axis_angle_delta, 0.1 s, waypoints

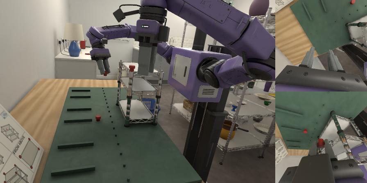R 546 -22 212, -29 42 -86, -82 -58 -1, 24. L 440 419 322, 0 0 -100, -52 -86 0, 42. Base. Camera 557 860 407, -21 -93 -32, -98 19 10

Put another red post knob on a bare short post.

right position: -4.7 -3.2 10.0; rotation: -0.80 -0.30 0.51 0.6; gripper: 0.0
left position: 0.0 0.0 0.1; rotation: -0.26 -0.12 0.96 0.5
base: 0.0 0.0 0.0
